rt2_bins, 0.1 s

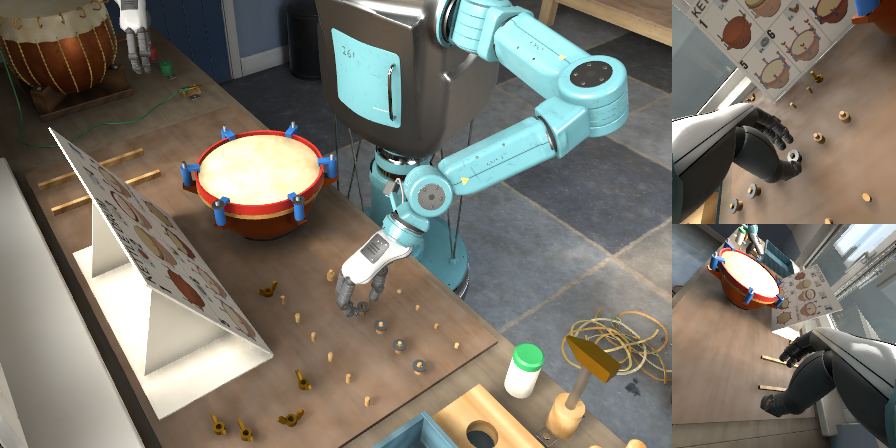R 499 -330 212, 0 0 -100, 62 79 0, 60, tips 15 9 124, 21 84 125, 4 84 125. L 558 368 40, 1 0 -100, -98 18 -1, 28, tips 15 -25 125, 24 -68 125, 7 -68 126. Base. Camera 1046 800 790, -52 -53 -67, -71 71 -1

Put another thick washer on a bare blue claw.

0 128 128 128 128 128 128 96 128 128 128 128 128 128 128 128 128 128 128 126 128 128 128 178 128 128 128 128 128 128 128 128 128 128 128 128
